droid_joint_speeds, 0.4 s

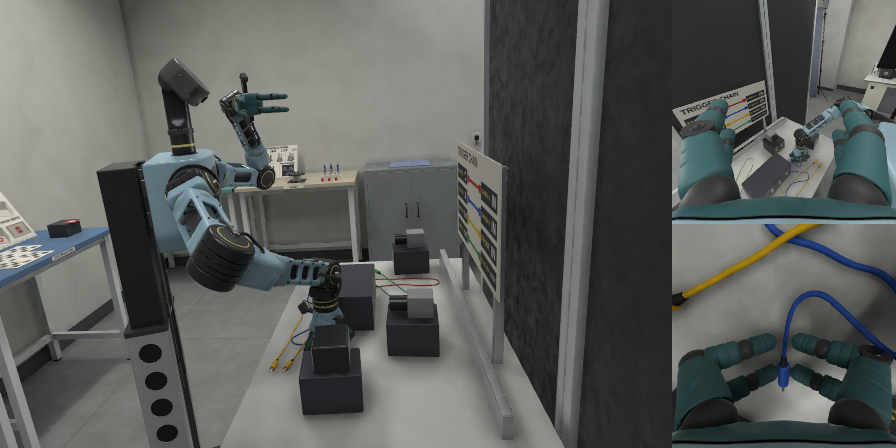R joints 23 77 -59 120 60 -67 12, 331 -321 843, 1 0 -100, 83 56 1, 12, tips 19 -14 109, 19 14 109, -19 14 109, -19 -14 109. L joints 65 40 0 142 -81 71 -64, 283 60 1446, 34 -94 -7, -94 -33 -4, 112, tips 19 66 131, 19 -66 131, -19 -66 131, -19 66 131. Torso joints 777. Base. Camera 140 -1256 1434, 23 94 -26, 96 -26 -8

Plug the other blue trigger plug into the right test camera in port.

[0.00, 0.00, 0.00, 0.00, 0.00, 0.00, 0.00, 1.00, 0.000, 0.021, 0.000, 0.000, -0.020, 0.000, 0.000, -0.006, -0.002, 0.000, 0.006, -0.002, 0.00, 0.00, 0.00, 0.00, 0.00, 0.00, 0.00, 0.00, 0.000, 0.000, 0.000, 0.000, 0.000, 0.000, 0.000, 0.000, 0.000, 0.000, 0.000, 0.000, 0.000, 0.000, 0.000, 0.000]
